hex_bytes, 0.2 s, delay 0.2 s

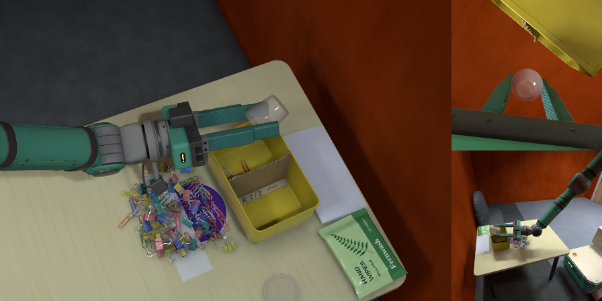R 140 1067 608, 97 -4 22, -18 49 85, 55. Camera 1224, 6 89 46, 100 -7 0

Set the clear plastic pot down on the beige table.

78889879A67475B501979
